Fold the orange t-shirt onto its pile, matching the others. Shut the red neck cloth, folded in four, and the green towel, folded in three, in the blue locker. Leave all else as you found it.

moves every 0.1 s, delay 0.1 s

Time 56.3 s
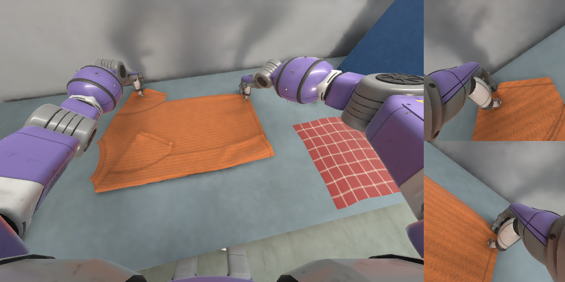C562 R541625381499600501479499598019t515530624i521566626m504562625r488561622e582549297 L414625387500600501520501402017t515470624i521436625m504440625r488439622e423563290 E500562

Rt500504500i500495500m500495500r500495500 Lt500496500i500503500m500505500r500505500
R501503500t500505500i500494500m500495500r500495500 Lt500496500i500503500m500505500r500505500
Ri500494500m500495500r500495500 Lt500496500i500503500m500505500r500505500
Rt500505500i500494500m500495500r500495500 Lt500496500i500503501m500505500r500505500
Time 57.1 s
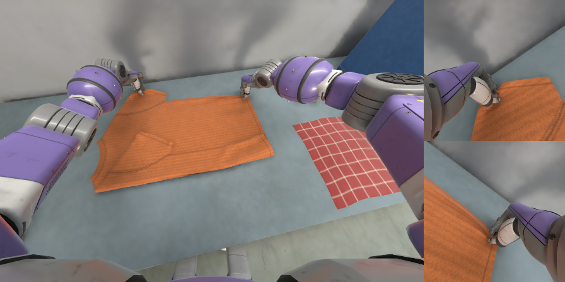C562 R541625381499600500479500598001t515536625i521553626m504552626r488549622e582549297 L414625387500600501520501402001t515464625i521445626m504450626r488451622e423563290 E500562

Rt502523491i499486495m500493496 Lt500497499i500505500m500501499
Rt505539480i497477489m501488493 Lt501495499i500505499m500502499
Rt507547472i497471485m501485492 Lt502476491i499512495m501508496
Ri496472485 Lt505461481i498519490m501513493
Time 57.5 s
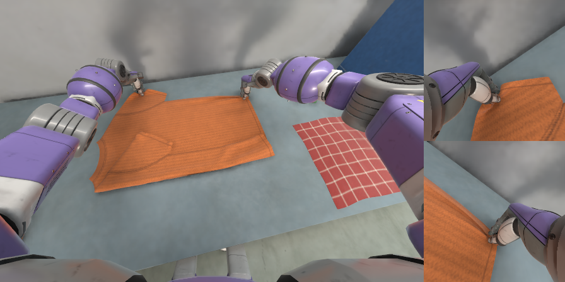C562 R541625381499600500479500598000t515537625i522551626m504550626r488547622e582549297 L414625387500600501520501402000t514464626i521449626m504450626r488453622e423563290 E500562

Lt507451471i497526486m501516491
Rm501486492 Li497526486m501516491
Rt507547472
Rm501486492
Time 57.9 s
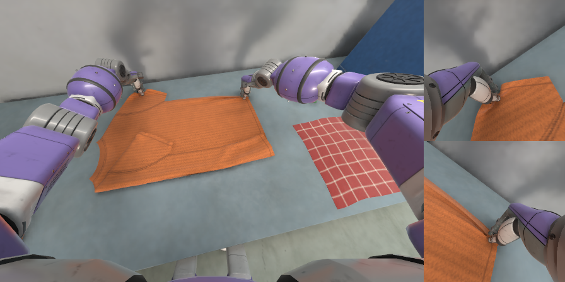C562 R541625381499600500479499598000t515537625i522550626m504549626r488547622e582549297 L414625387500600500520500402000t515461625i521449626m504451626r488453622e423563290 E500562

Ri496472484
Lt507454472
hold
hold
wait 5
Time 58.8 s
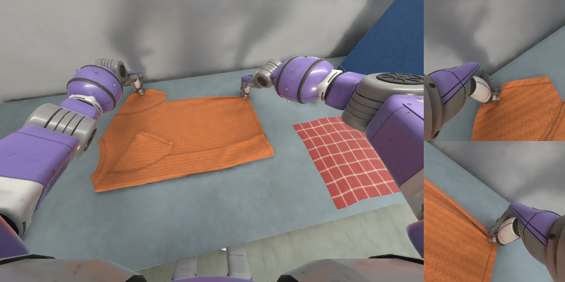C562 R541625381499600500479500598000t514538625i522551626m504549625r488547622e582549297 L414625387500600500520500402000t514460625i522450626m503451626r488453622e423563290 E500562

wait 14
R500502500 L499498498
R500499499501500500500 L499491497
R501495498 L500481496
R502492497502500500500 L502474493
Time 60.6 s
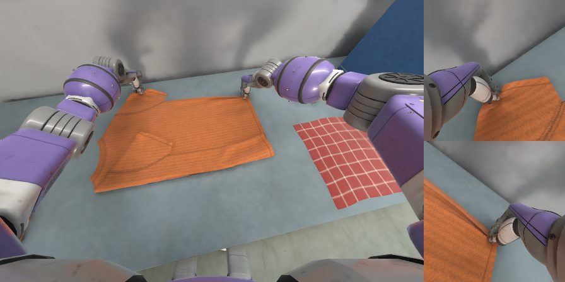C562 R541624380499600501479499598000t514539625i522550626m504549626r488547622e582548297 L414622386500600500520500402000t514460625i522450626m503451626r488453622e421563288 E500562

R501491497 L501472490
R500491496502500500500 L501474489
R501491496 L502477488
R501492496502500500500 L504479487
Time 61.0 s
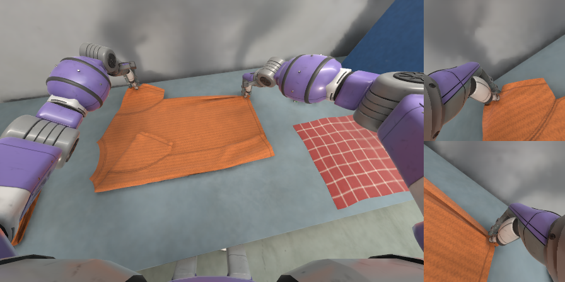C562 R541620379500600504479496598000t513539625i522550626m504549626r488547622e586547295 L415611382500600500520501402000t514460625i522450626m503451626r488453622e414564284 E500562

R501493495 L504480484500500500500
R501493493501500501500 L504479481
R502493493502500501500 L504481478
R502494492 L505483477
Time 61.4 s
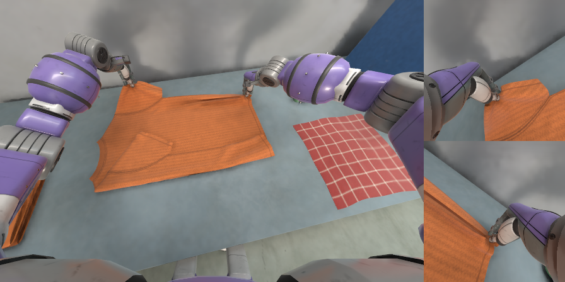C562 R542617377499600506480494598000t513539625i522550626m504549626r488547622e590546294 L417601374499600501520501402000t514460625i522450626m503451626r488453622e408565278 E500562

R502495492501500500500 L505486476
R501495492502500500500 L505488476500500500500
R501496491 L505489476
R502496491501500501500 L505490475e484496483
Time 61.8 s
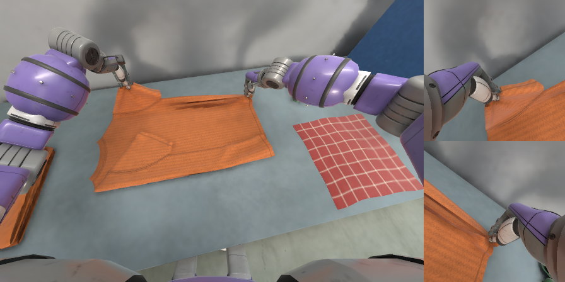C562 R542614373499600509480491597000t513539625i522550626m504549626r488547622e594545291 L419595364499600502520502402000t514460625i522450626m503451626r488453622e402565271 E500562

R503496492501500501500 L505491474
R502496491501500500500 L505492473500500499500
R502496491502500500500 L506494473
R501498491 L506496473
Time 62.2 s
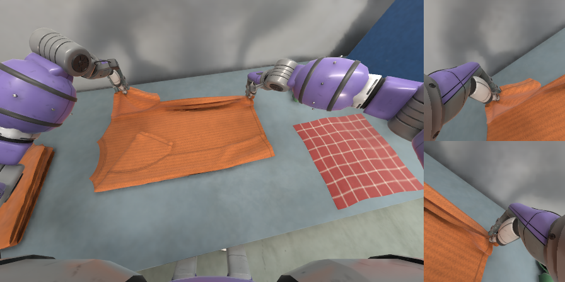C562 R543612369498599511480489597000t513539625i522550626m504549626r488547622e598545288 L421591352500600502521502402000t514460625i522450626m503451626r488453622e395563263 E500562

R502500491501500500500e507498495 L506498473
R502500491502500500500e507498494 L505500473
R502500491 L505502473500500500500
R502500491501500501500 L506502472
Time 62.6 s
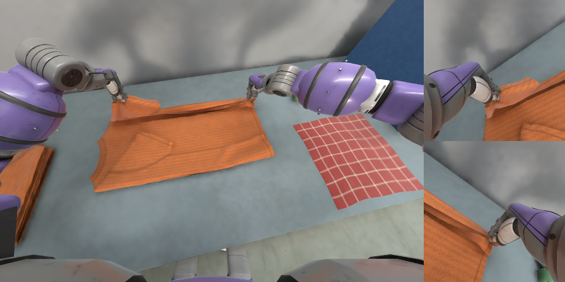C562 R544612366498599514480486597000t513539625i522550626m504549626r488547622e601545285 L424590341500600502521502402000t514460625i522450626m503451626r488453622e390562254 E500562

R501502491501500501500 L506504472
R502501491502500500500 L506505472
R502501491502500500500 L506506473
R502501491502500500500 L506507474
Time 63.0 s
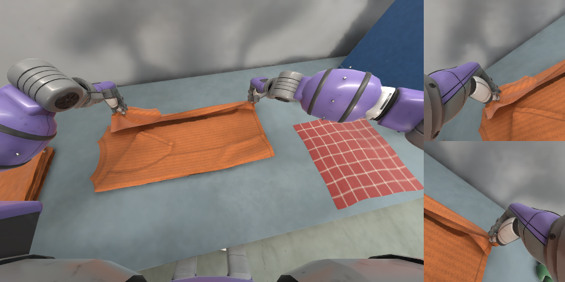C562 R545612362497599516480484597000t513539625i522550626m504549626r488547622e604546282 L426592328500600503521503402000t514460625i522450626m503451626r488453622e386559245 E500562

R502503491502500501500 L505509474500500501500
R501503492 L505512474
R502505492501500500500 L505516475500500500500
R502505492502500500500 L505518477
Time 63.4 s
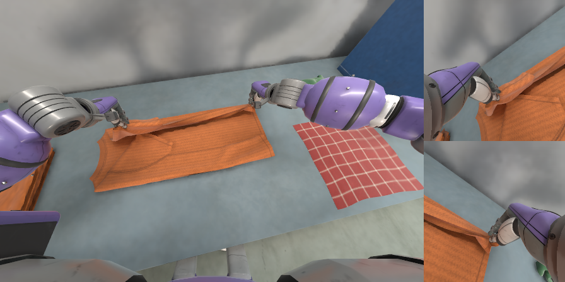C562 R545613358496598518480481596000t513539625i522550626m504549626r488547622e606547279 L429596317499600503521503402000t514460625i522450626m503451626r488453622e382555237 E500562

R502507493502500500500 L504519479
R501507494502499500500 L503520482
R501507495502500501500 L502522486e500501489
R501508496502500501500 L503525487500500500500e502505489
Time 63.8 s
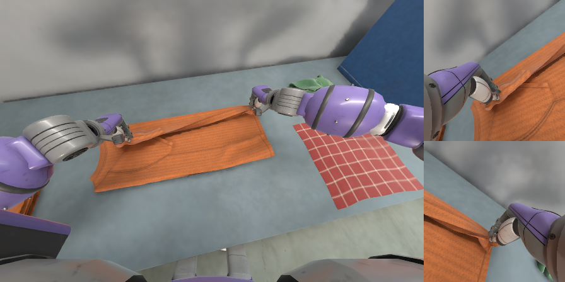C562 R546616355496598521480478595000t513539625i522550626m504549626r488547622e608549276 L430605309499600503521503402000t514460625i522450626m503451626r488453622e381553230 E500562

R501509497502500500500 L502526489
R501510497502500500500 L502527491501500500500
R500508498502500501500 L502523494
R500506499 L501516497
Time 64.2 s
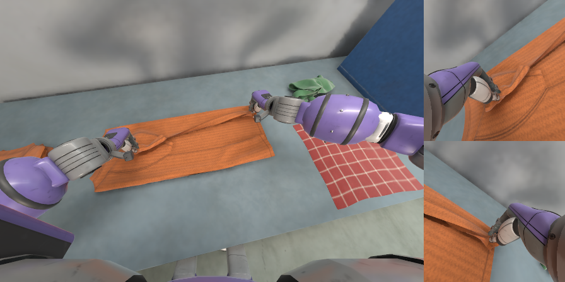C562 R546620354495597524480475595000t513539625i522550626m504549626r488547622e608552274 L432616304499600504521504402000t514460625i522450626m503451626r488453622e383557225 E500562

R500504499501500500500 L500509498
hold
hold
L500500501
hold
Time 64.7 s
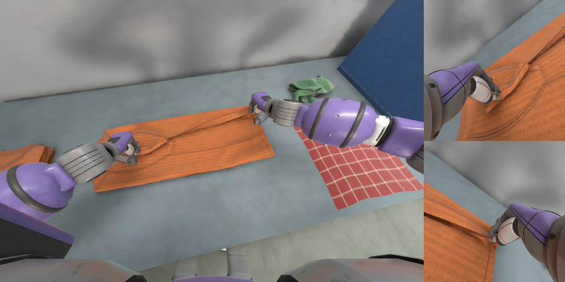C562 R546621354495597525480474595000t513539625i522550626m504549626r488547622e608553274 L432619304499600504521504402000t514460625i522450626m503451626r488453622e385559224 E500562

hold
R500498501497500499500t508545473i496473485r500501500 L500499500499500500500t507456473i497525486m502515491
R500497501494500499500t506531484i498485492m501495495r499508501 L500498500497500500500t505469484i498514493m501505495r499492501
R499497501490500498500t503502496i499508499m500514500r498521502 L500497501495500499500t502499497i499491500m500488499r499483501
